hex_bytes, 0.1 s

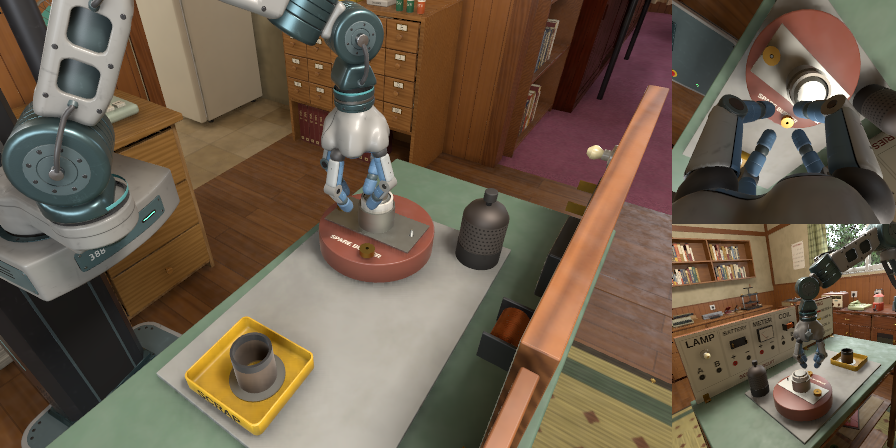R 24 427 613, 3 100 -2, 77 -4 -64, 40, tips 0 -30 158, 30 0 158, 0 29 158, -29 0 158. Camera 584, -2 63 78, 100 3 0

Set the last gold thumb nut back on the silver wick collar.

79685A80A81A81055CBFE800800800800800800800800800800800800
